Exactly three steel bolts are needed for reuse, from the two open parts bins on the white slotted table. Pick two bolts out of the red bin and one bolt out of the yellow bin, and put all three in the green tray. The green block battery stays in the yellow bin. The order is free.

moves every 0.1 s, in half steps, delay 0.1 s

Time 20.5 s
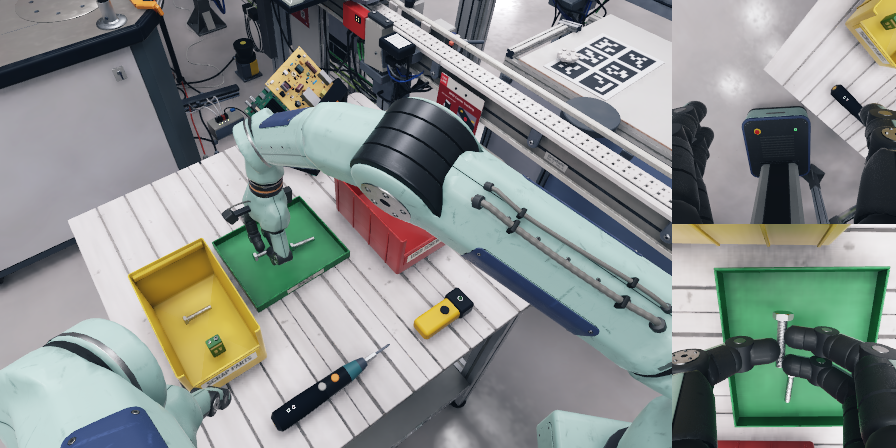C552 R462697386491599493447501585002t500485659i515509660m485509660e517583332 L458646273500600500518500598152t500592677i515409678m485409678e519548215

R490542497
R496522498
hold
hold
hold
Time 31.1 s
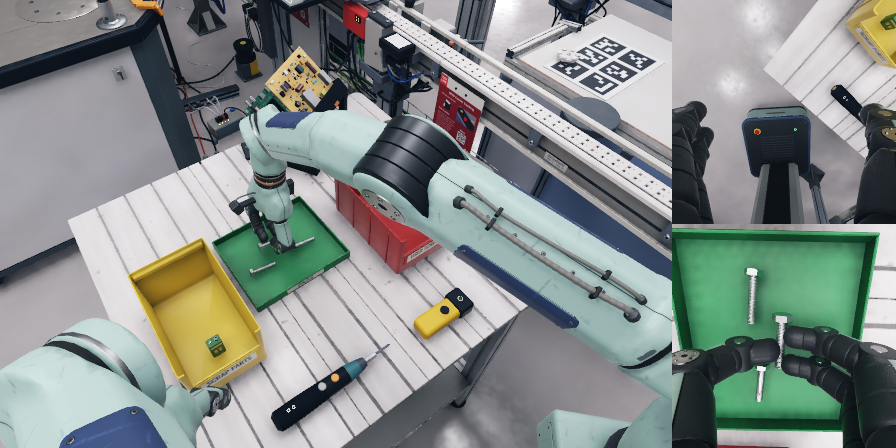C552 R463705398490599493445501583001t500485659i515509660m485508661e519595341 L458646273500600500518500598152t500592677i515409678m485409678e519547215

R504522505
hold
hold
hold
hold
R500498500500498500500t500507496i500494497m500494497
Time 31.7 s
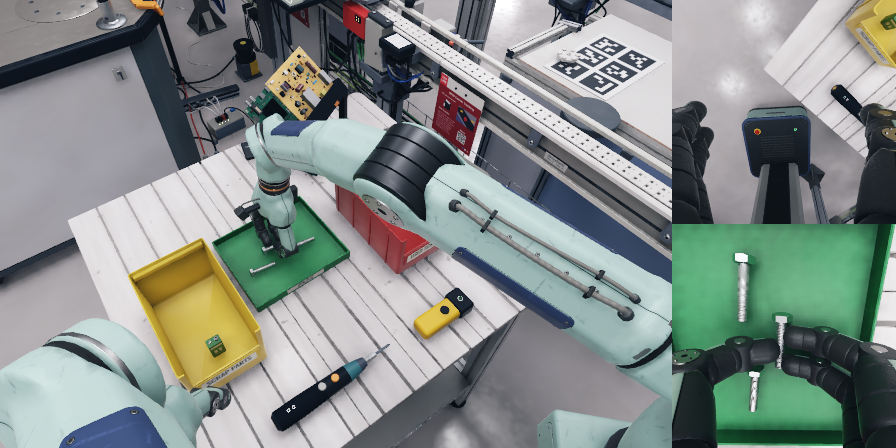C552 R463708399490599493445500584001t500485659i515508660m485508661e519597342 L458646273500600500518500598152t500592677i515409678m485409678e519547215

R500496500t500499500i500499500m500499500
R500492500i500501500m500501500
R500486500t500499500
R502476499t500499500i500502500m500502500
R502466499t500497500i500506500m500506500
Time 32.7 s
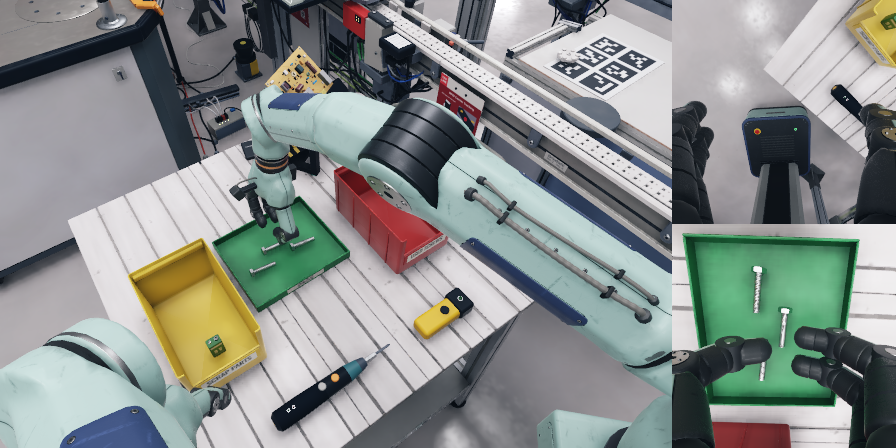C552 R464688398489599493444500583026t500474659i515522660m485522661e522581337 L458646273500600500518500598152t500592677i515409678m485409678e519547215

R516416481t500489504i500512501m500512501
R518420477t500489508i500512506m500512506
R519428476t500489513i500510511m500508509
R517446480t500489513i500511515m500510514
R512464486t500494509
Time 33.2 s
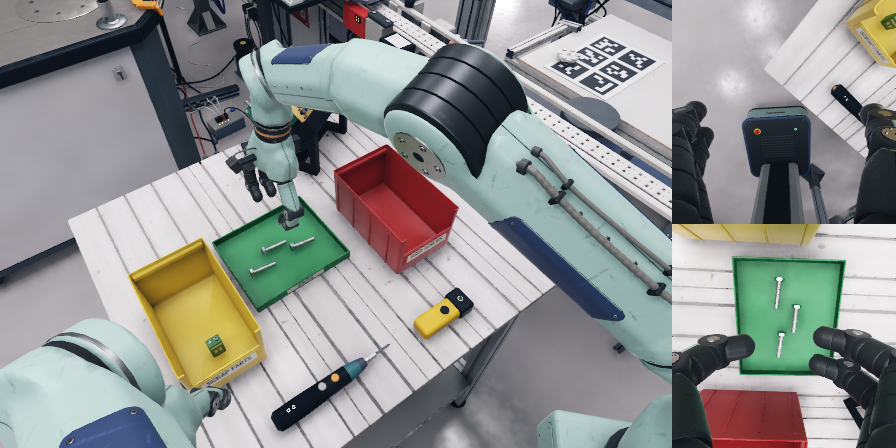C552 R468668393489599493444500583058t500458668i515539666m485538666e526566332 L458646273500600500518500598152t500592677i515409678m485409678e519548215

R505482494t500495504m500505506
Rt500501499m500502502
Rt500502498
Rt500503499
Rt500503499
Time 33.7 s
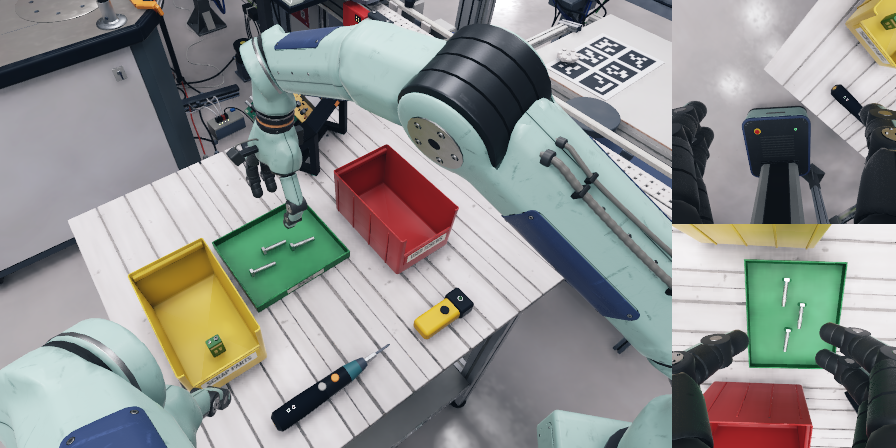C552 R470664391490599493444500583071t500452675i515546677m485546676e528563331 L458646273500600500518500598152t500592677i515409678m485409678e519547215

Rt500501500
Rt500499500
Rt500499500
hold
hold
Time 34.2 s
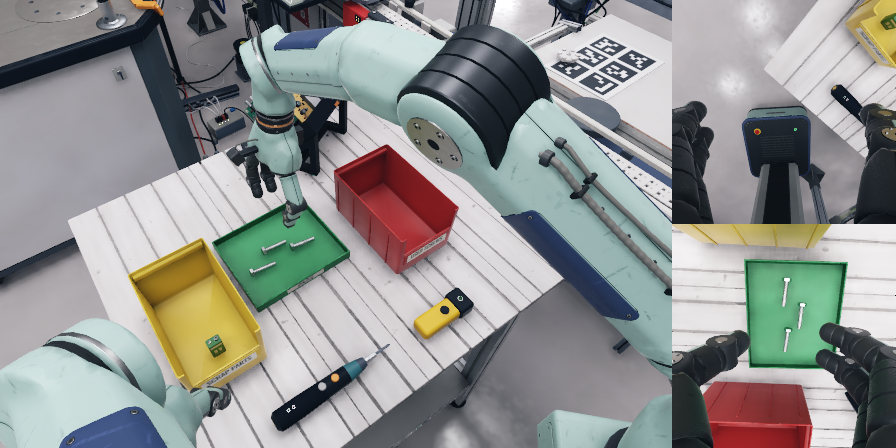C552 R470664391490599493444500583070t500453675i515546677m485546676e528563331 L458646273500600500518500598152t500592677i515409678m485409678e519547215

hold
hold
hold
hold
hold
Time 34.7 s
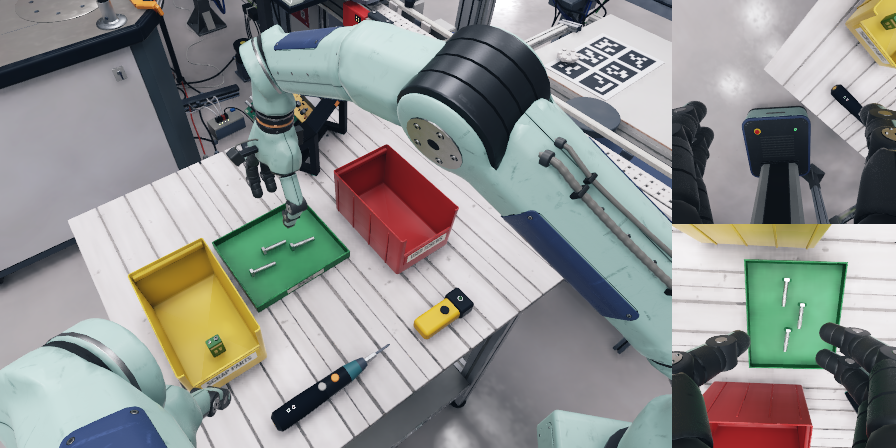C552 R470664391490599493444500583070t500453675i515546677m485546676e528563331 L458646273500600500518500598152t500592677i515409678m485409678e519547215

done
